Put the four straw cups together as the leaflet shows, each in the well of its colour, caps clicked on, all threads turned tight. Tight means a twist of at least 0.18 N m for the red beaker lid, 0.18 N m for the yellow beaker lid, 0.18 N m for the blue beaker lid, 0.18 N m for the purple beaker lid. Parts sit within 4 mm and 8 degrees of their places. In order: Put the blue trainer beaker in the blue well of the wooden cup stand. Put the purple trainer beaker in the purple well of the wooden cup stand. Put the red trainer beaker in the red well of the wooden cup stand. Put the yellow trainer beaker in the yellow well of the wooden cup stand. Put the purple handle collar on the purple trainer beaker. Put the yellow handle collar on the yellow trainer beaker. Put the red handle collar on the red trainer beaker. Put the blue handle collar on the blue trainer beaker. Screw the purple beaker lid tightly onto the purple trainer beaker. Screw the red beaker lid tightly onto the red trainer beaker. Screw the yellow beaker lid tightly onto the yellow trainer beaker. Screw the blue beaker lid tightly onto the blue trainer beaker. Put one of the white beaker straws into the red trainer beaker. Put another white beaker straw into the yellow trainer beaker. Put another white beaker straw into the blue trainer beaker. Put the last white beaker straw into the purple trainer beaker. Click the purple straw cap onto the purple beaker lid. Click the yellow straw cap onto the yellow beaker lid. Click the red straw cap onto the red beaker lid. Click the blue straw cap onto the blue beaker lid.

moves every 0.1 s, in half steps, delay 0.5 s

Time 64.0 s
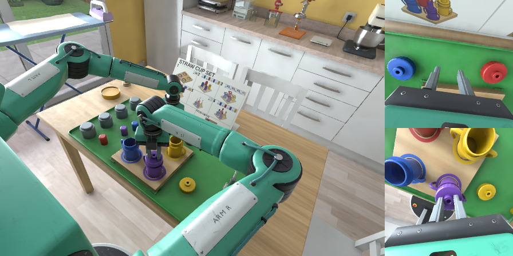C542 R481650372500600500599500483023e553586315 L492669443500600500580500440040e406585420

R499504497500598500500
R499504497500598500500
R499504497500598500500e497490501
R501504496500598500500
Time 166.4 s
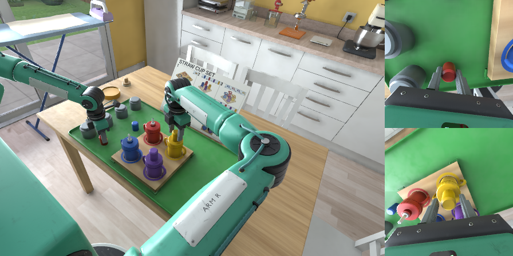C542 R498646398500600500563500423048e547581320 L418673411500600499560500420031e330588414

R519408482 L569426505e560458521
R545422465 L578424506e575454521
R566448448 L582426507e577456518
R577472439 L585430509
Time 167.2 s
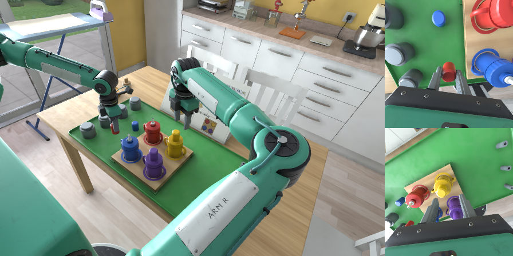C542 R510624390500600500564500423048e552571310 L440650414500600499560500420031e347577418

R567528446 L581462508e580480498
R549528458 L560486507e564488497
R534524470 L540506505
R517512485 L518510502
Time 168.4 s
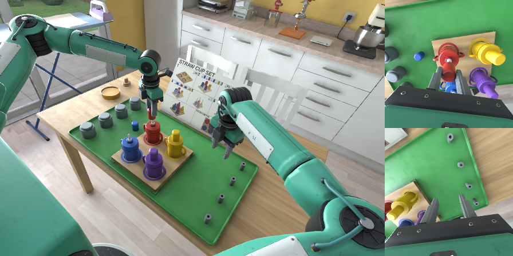C542 R538632368500600500564500423048e570577281 L472635418500600500560500420031e380567420

hold
hold
L496530499511500488500
L494558498518500476500
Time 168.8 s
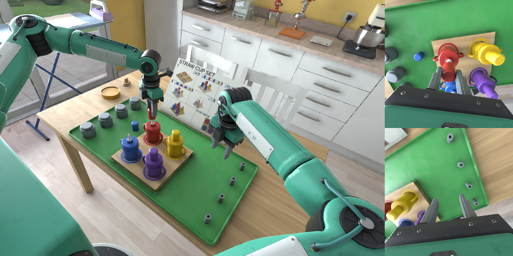C542 R538632369500600500564500423048e570577281 L472635418500600500560500420031e380567420

L491544496516500477500
L492514494511500483500
R499498497 L498500496
L503498499
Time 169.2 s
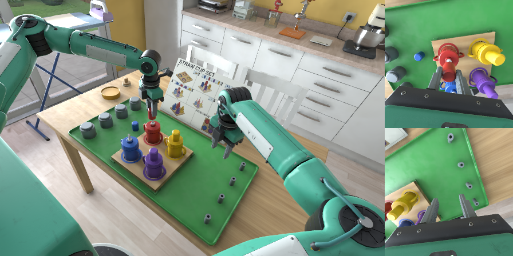C542 R539632369500600500564500423048e569577281 L472637419503600503560500420031e378568421

L507498504
L508502506498500503500
L505512503488500518500e545502501
L500524500478500529500e564510502
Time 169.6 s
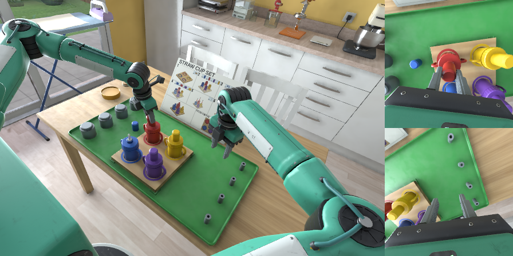C542 R538632369500600500564500423048e570577281 L471643418516598512560500420031e372571421

L501520498484500521500e545510501
L499516497
hold
L496510499
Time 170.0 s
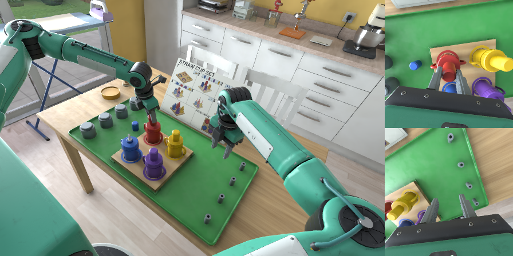C542 R538632369500600500564500423048e570577281 L472645419509599507560500420031e376571422

L497502501
L498492499
L497492498500500500500
L497492498
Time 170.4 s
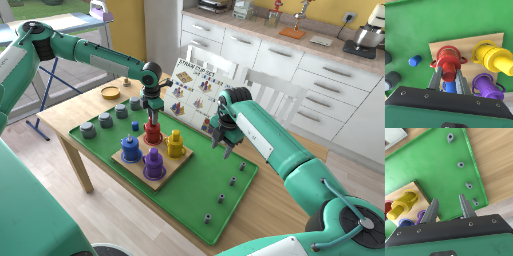C542 R538632368500600500564500423048e570577281 L473646419500600501560500420031e381572422

hold
hold
hold
hold
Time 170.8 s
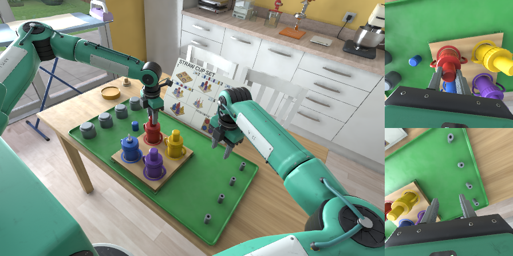C542 R538632369500600500564500423048e569577281 L472646419500600500560500420031e381572422

hold
L498498499
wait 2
L498502499
L498504499500500500517
L498504499
hold
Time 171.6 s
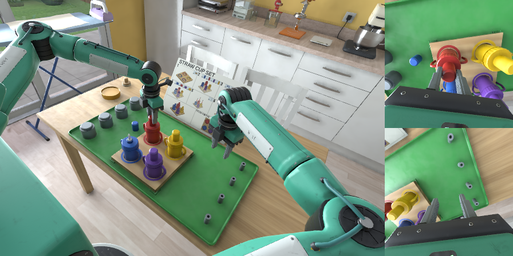C542 R538632369500600500564500423048e570577281 L472645419500600500560500420031e381571422

hold
L498494499
L498474499
L497454501
L484440509
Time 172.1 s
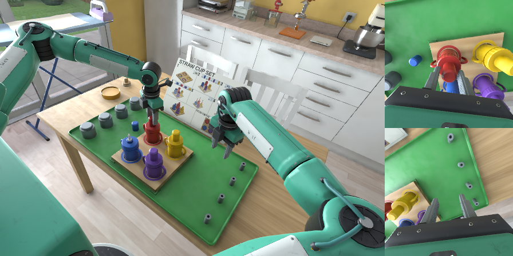C542 R538632369500600500564500423048e570577281 L472646419500600500560500420048e381572422

L467440521e468478493
L447472537500498500500e453492498
L433510549e443514503
L433540549
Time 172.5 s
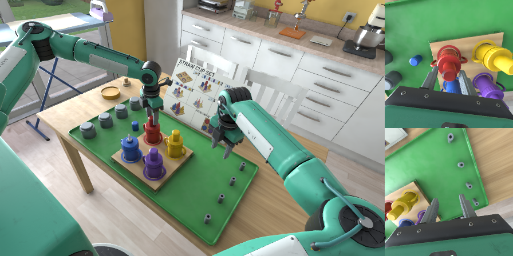C542 R538632369500600500564500423048e570577281 L472641420500600500560500420048e380570421

L438556545
L449568536
L459574528e475534505
L469580520502498501500e487532506
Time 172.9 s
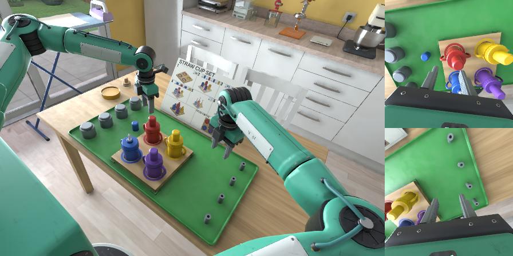C542 R538632369500600500564500423048e570577281 L462635427500600500561500421048e369569421

L481574511e500534507
L489562505e506528506
L496544502e507518504
L498520499
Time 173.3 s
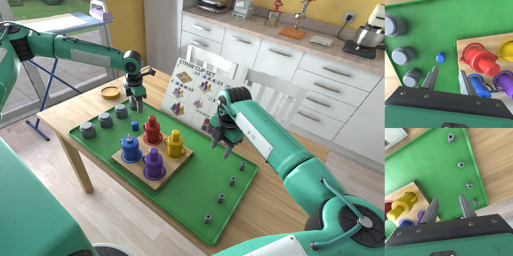C542 R538632369500600500564500423048e570577281 L450651436500600499561499420048e360577422

L498504499
L499498497
hold
hold
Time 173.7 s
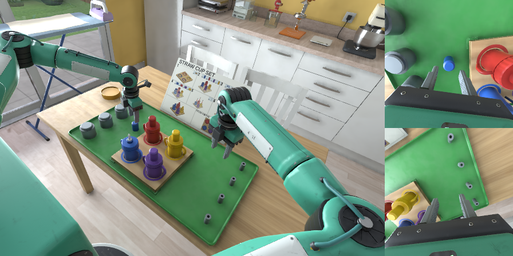C542 R538632369500600500564500423048e570577281 L447664438500600500561500421048e359582423

hold
L502518497
L505538496
L502536497
L498520499
hold
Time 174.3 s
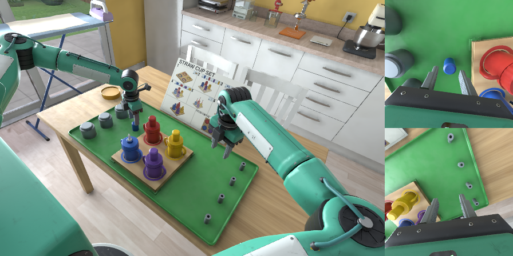C542 R538632369500600500564500423048e570577281 L447666438500600500561500421048e359583423

hold
L501498498500500500468
hold
hold
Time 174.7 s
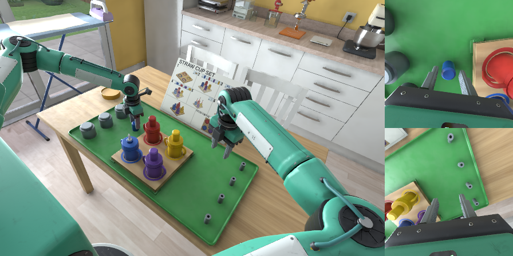C542 R538632369500600500564500423048e570577281 L448672438500600500561500421048e361586424

hold
L499494497
L499474494
L501450488
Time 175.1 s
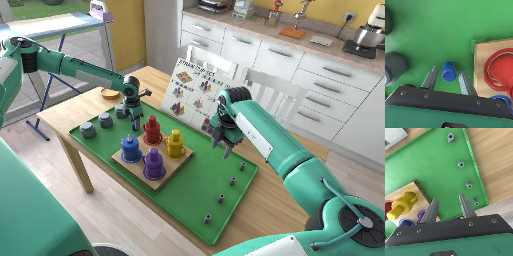C542 R538632369500600500564500423048e570577281 L448673438500600500561500421036e361586424

L502428472e494466494
L504414457e494456491
L505416443e498462492
L507422432e503466492
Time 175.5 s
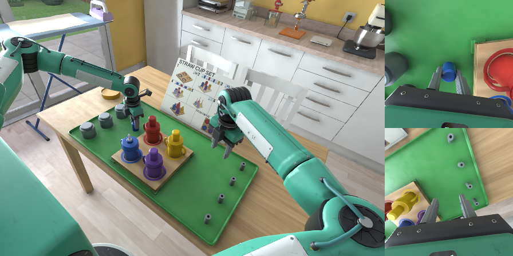C542 R538632369500600500564500423048e570577281 L448671438500600500561500421031e361585423

L508430426e507466493
L508436419e510466492
L509444415
L510450410
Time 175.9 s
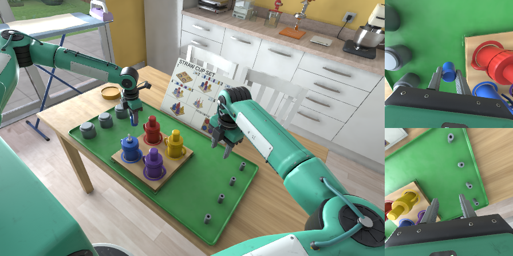C542 R538632369500600500564500423048e570577281 L449656431500600500561500421031e358577421

L510460413
L508472419
L507490435
L506502456e522490500
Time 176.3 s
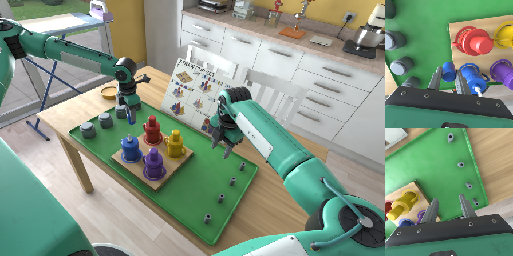C542 R538632369500600500564500423048e570577281 L451641414500600501561500421031e359569419

L501504477e513494499
hold
L498500499
hold
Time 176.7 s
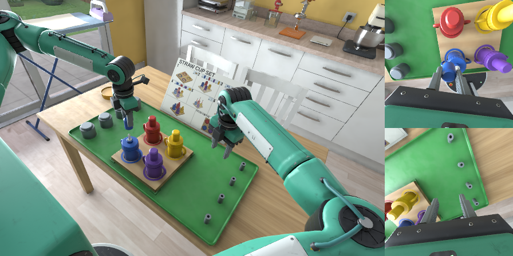C542 R538632369500600500564500423048e569577281 L453634396500600501561501421031e364565419

hold
hold
L504532501489500512500
L509560501482500524500
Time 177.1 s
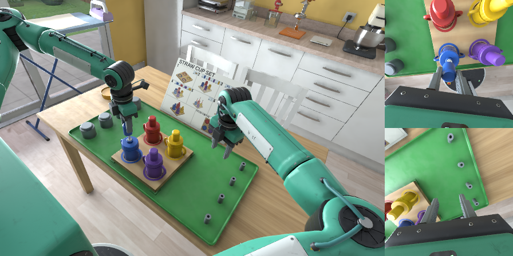C542 R538632369500600500564500423048e569577281 L453634392500600500561500421031e366564418

L511546505484500521500
L509516504489500512500
L499500497496500507500
L493498496
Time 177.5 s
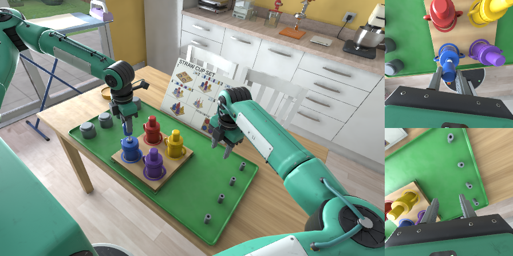C542 R538632368500600500564500423048e570577281 L454637392496600497561500421031e368565419

L492498494
L490500493503500495500
L492512494514500483500e475496498
L497522498523500472500e465498498
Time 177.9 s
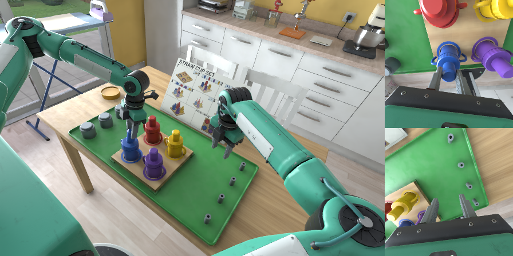C542 R538632369500600500564500423048e570577281 L456644393485598488561500421031e376569421

L498520496516500479500e474506502
L498516499506500492500e493508503
hold
L498512499
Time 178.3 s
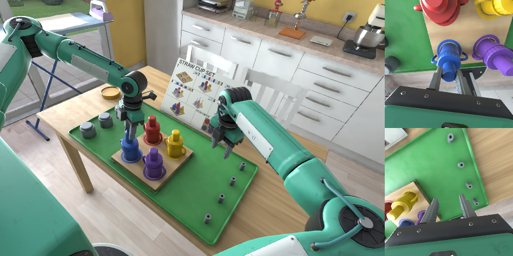C542 R539632369500600500564500423048e569577281 L454645392490599493561500421031e372568421

L498504499
L498494499
L498492499
hold
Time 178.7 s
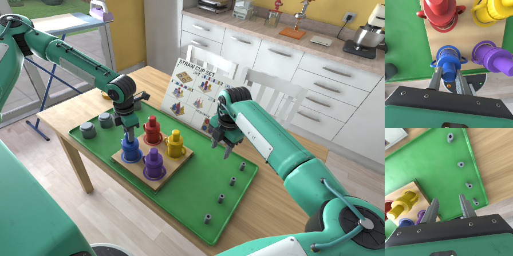C542 R538632369500600500564500423048e569577281 L454646392500600500561500421031e369568420

hold
hold
hold
L499502497
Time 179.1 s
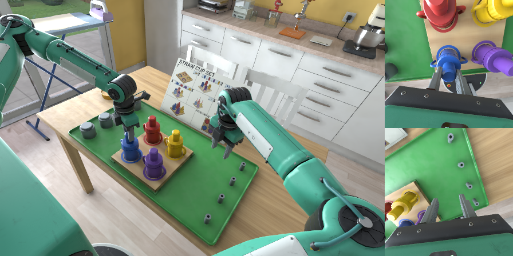C542 R538633369500600500564500423048e569577281 L454646392500600500561500421031e368568420

L499506497500500500518
L498504499
hold
hold
L499496497
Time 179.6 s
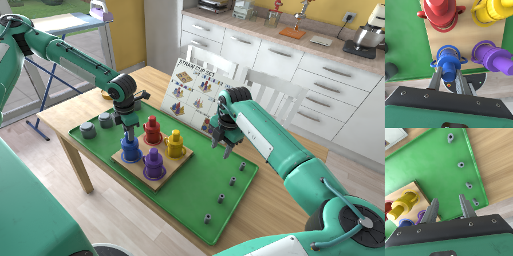C542 R538632369500600500564500423048e570577281 L454646392500600500561500421031e368568420

L499478497
L497458501
L484444509
L469438520e456480487
L453446534
